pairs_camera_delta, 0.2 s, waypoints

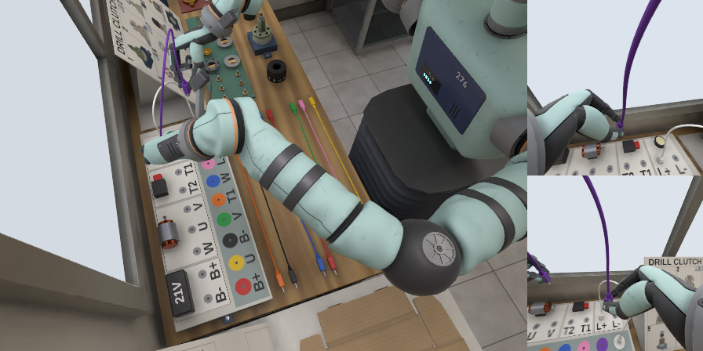R -156 -186 655, -12 90 41, -98 -18 11, 2, tips 13 29 104, 14 49 106, 6 38 53. L -186 -54 587, -32 -14 94, 84 -49 22, 0, tips 6 -30 104, 14 -47 106, 5 -38 53. Base. Camera 746, -3 -45 -89

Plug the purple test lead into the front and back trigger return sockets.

R: position x=-4 y=+27 z=+34 rotation rx=-3.2 ry=+0.2 rz=+0.8 grip=-1 thumb thumb_x=+1 thumb_y=+7 thumb_z=-2 index index_x=+1 index_y=-6 index_z=-2 middle middle_x=+0 middle_y=+0 middle_z=+0 | L: position x=-13 y=+12 z=+43 rotation rx=+2.0 ry=-1.7 rz=+0.3 thumb thumb_x=+6 thumb_y=-16 thumb_z=-5 index index_x=+2 index_y=+15 index_z=-6 middle middle_x=+0 middle_y=+0 middle_z=+0 | base forward=+0 left=+0 turn_left=+0.0
